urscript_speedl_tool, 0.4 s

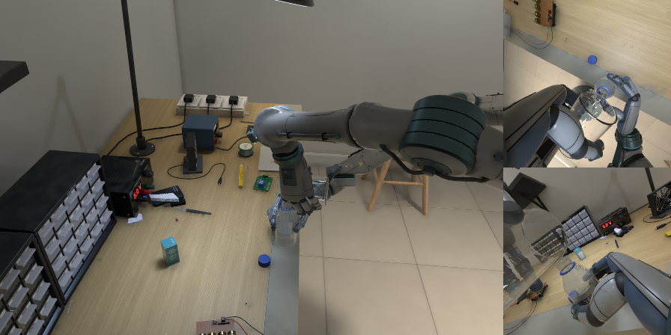R 79 701 765, -32 32 -89, -94 1 34, 44, tips 16 14 122, 21 73 123, 4 74 123, -12 74 119, -28 69 108. L 127 591 765, 54 61 58, 13 -74 66, 63, tips 15 -9 122, 21 -92 122, 5 -84 123, -13 -85 120, -28 -84 106. Camera 760, 0 57 82, 100 0 0

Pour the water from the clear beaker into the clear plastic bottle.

speedl(in_tool([0.000, 0.000, 0.000, 0.00, 0.00, 0.00]), a=5) # right
rq_move(175) # right
set_thumb([0.000, 0.000, 0.000]) # right
set_index([0.000, 0.000, 0.000]) # right
set_middle([0.000, 0.000, 0.000]) # right
set_ring([0.000, 0.000, 0.000]) # right
set_little([0.000, 0.000, 0.000]) # right
speedl(in_tool([0.000, 0.004, -0.002, -0.01, -0.04, -0.04]), a=5) # left
rq_move(123) # left
set_thumb([0.000, 0.000, 0.000]) # left
set_index([0.000, 0.000, 0.000]) # left
set_middle([0.000, 0.000, 0.000]) # left
set_ring([0.000, 0.000, 0.000]) # left
set_little([0.000, 0.000, 0.000]) # left
